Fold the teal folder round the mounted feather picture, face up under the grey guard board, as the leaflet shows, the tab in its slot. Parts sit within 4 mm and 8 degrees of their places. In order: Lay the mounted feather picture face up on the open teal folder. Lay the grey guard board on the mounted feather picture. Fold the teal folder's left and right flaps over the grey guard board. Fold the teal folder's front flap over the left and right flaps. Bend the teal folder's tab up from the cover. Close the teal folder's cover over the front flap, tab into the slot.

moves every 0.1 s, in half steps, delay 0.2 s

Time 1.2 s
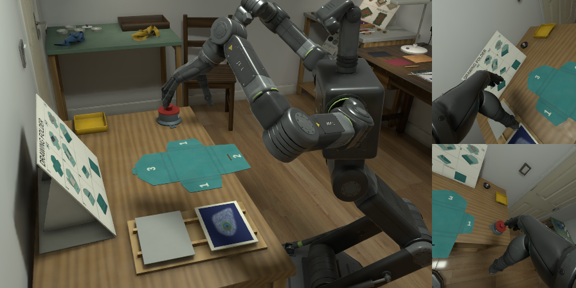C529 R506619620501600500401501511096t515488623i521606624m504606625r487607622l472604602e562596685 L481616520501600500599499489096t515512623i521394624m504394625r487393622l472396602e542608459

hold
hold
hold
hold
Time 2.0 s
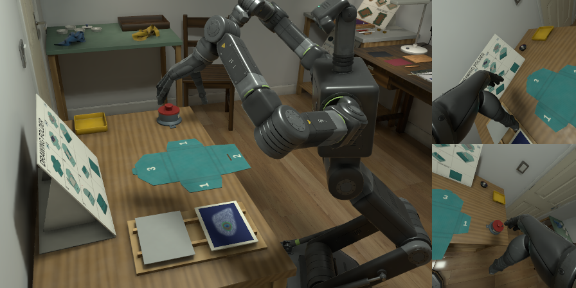C529 R505619621501600500401501511096t515488623i521606624m504606625r487607622l472604602e561596686 L480616521501600500599499489096t515512623i521394624m504394625r487393622l472396602e540608460

hold
hold
R502500500
R502502494496500498500
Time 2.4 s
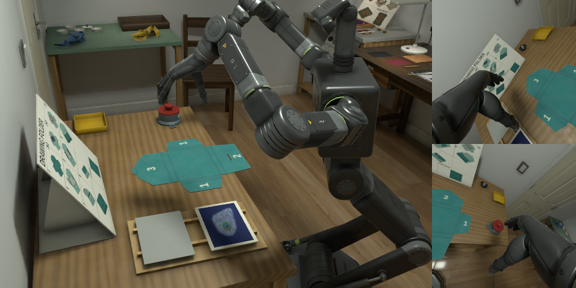C529 R506619621500600500401500511096t515488623i521606624m504606625r487607622l472604602e561596686 L480616520500600500599500489096t515512623i521394624m504394625r487393622l472396602e540608460

R503506486490500496500
R503512476482498493500
R502518466475498489500e494512502
R502522456467500486500e490516500
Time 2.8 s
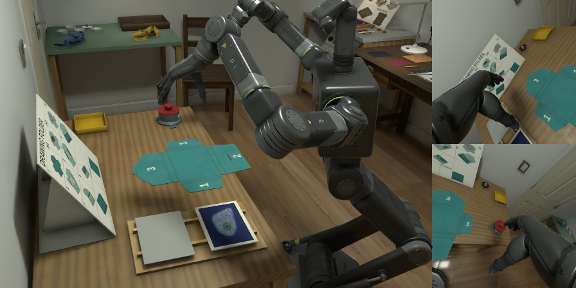C529 R506620619502600496401502511096t515488623i521606624m504606625r487607622l472604602e561597686 L480616521500600500599500489096t515512623i521394624m504394625r487393622l472396602e540608460

R505524446461502480500e490518502
R507524436453502476500e486524501
R509522428445506471500e486528503
R508516422438510465500e484536505
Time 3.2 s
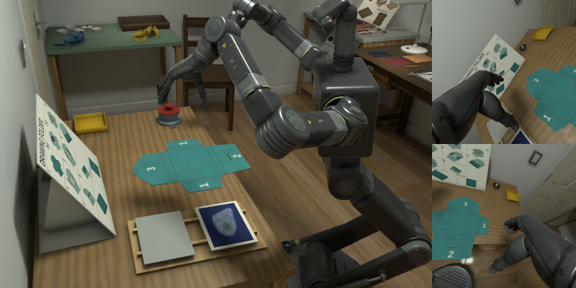C529 R506625607515594470402518509096t515488623i521606624m504606625r487607622l472604602e558601687 L480616521500600500599500489096t515512623i521394624m504394625r487393622l472396602e540608460

R510506417430514459500e482538501
R506496418426518454500e484544505
R498484420419524446500e482550503
R489472428417530436500e482550501
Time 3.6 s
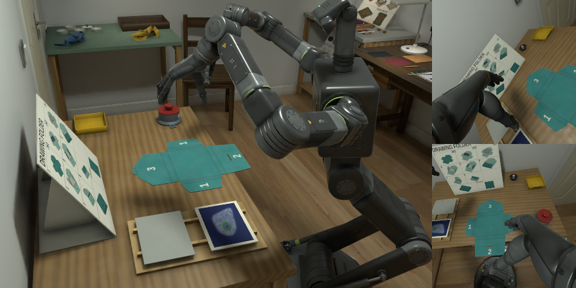C529 R508626590531566432411545503096t515488623i521606624m504606625r487607622l472604602e555608687 L480616521500600500599500489096t515512623i521394624m504394625r487393622l472396602e540608460

R473458437412534428500e484552501
R456448452410538422500e486554501
R436438469408542416500e484558497
R417438488406546410500e484560495
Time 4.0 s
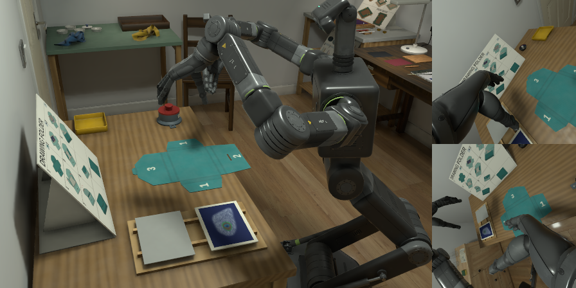C529 R503616576530504405438577484096t515488623i521606624m504606625r487607622l472604602e552617687 L480616521500600500599500489096t515512623i521394624m504394625r487393622l472396602e540608460

R394440507403548405500e481558489
R375450530403548401500e481554485
R362470549403548399500e481552483
R357500561405548394500e479552477
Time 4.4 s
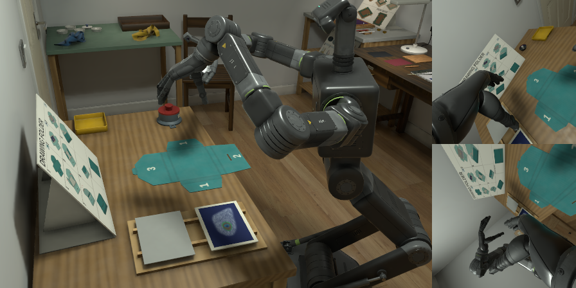C529 R482603577483442421478581445096t515488623i521606624m504606625r487607622l472604602e548628685 L480616521500600500599500489096t515512623i521394624m504394625r487393622l472396602e540608460

R361532561409548392500
R376558548411544390500
R401582521417538392500e466546452
R430600491423532392500e461546440
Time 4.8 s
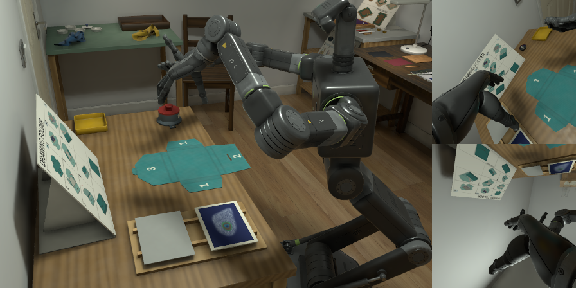C529 R453607590421444475500541409096t515488623i521606624m504606625r487607622l472604602e544636680 L480616521500600500599500489096t515512623i521394624m504394625r487393622l472396602e540608460

R460616462433526389500e461542434
R487624447443522391500e465532432
R507628448455518394500e469524437
R516622461467518399500e475512445
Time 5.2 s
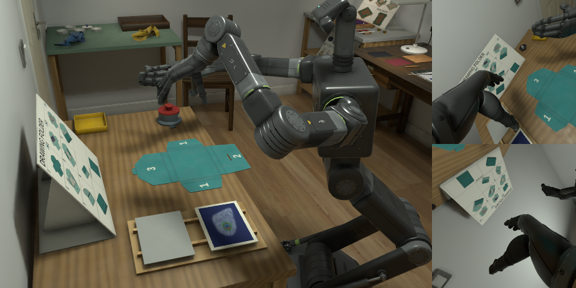C529 R442631586400507505494496400096t515488623i521606624m504606625r487607622l472604602e537644668 L480616520500600500599500489096t515512623i521394624m504394625r487393622l472396602e540608460

R519608485482516409500e480498459
R516590509492516418500e484484469
R512570531499514430500e487474481
R512550541499512436500e489466486
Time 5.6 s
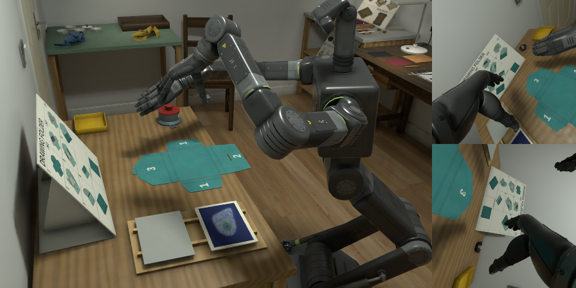C529 R446656582424565511477490403096t515488623i521606624m504606625r487607622l472604602e533645660 L480616520500600500599500489096t515512623i521394624m504394625r487393622l472396602e540608460

R514534545499510442500e492466490
R518520541497506448500e494466492
R522510535494504452500e494468492
R523500529492502456500e496470492
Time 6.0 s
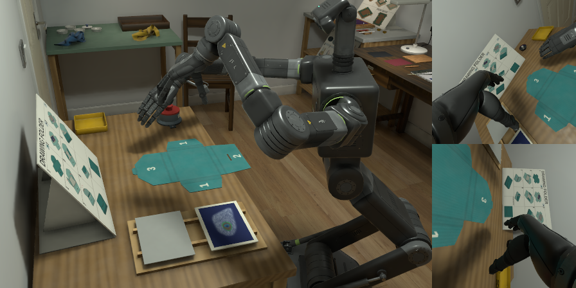C529 R449665590456589514469500405096t515488623i521606624m504606625r487607622l472604602e531638658 L480616520500600500599500489096t515512623i521394624m504394625r487393622l472396602e540608460

R523492525490502460500e496472492
R523486521490500466500e496474492
R523484517491500470500e498478492
R521480513491498474500e498482490
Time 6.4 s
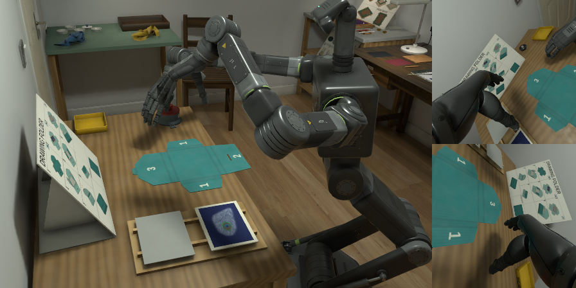C529 R454665594481598509468502405096t515488623i521606624m504606625r487607622l472604602e530633657 L480616520500600500599500489096t515512623i521394624m504394625r487393622l472396602e540608460

R519480511491498478500e498482492
R516482509491498482500e500486496
R512484509493500488500e498486498
R510488508494500492500
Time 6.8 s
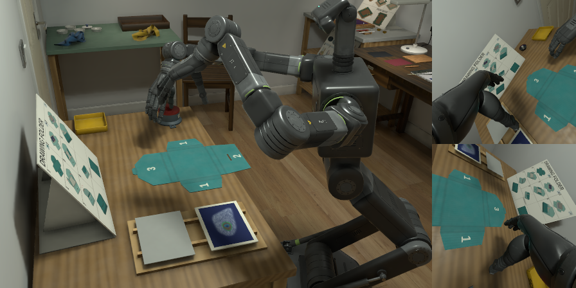C529 R458662596496600503470501405096t515488623i521606624m504606625r487607622l472604602e530629656 L480616520500600500599500489096t515512623i521394624m504394625r487393622l472396602e540608460

R506492506496500494500
R504494502
hold
hold
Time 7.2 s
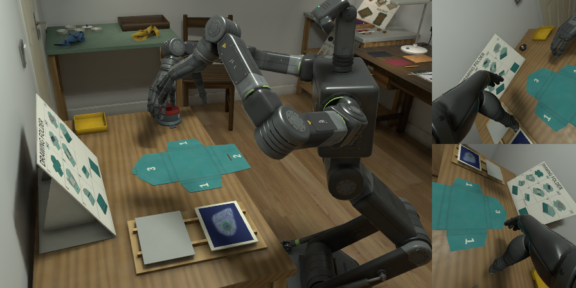C529 R459660597500600500470500405096t515488623i521606624m504606625r487607622l472604602e530629656 L480616520500600500599500489096t515512623i521394624m504394625r487393622l472396602e540608460

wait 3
R504496504
hold
R504496504
hold
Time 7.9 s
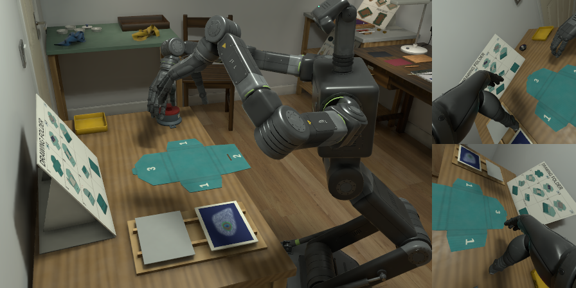C529 R459660597500600500470500405096t515488623i521606624m504606625r487607622l472604602e530629656 L480616520500600500599500489096t515512623i521394624m504394625r487393622l472396602e540608460

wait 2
Ri499500500m500487500r500495501
Ri497500500m500461491r500472499l501485506
Ri495500500m501443468r501440477l505454502
Ri495500500m502453454r502441452l507437478
Rm502477460r505466448l506453454
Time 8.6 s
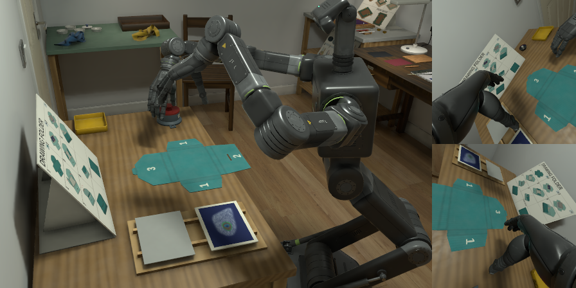C529 R459660597500600500470500405089t515488623i519606624m504579621r487588622l473596606e530629656 L480616520500600500599500489096t515512623i521394624m504394625r487393622l472396602e540608460

Rl504481457
Rm501499493l500499478
Rm500500498l501500496
Rr500500498l501500498
